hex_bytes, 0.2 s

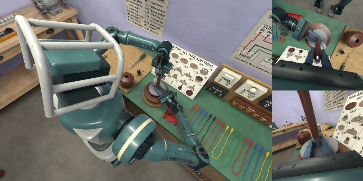R 136 796 498, -52 7 85, 86 0 52, 25. L 130 652 506, 0 100 0, -78 1 63, 23. Base. Camera 928, -3 85 52, 100 3 0

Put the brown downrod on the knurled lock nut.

800800800800800800DD780180C8017F9803D56E4B800800800
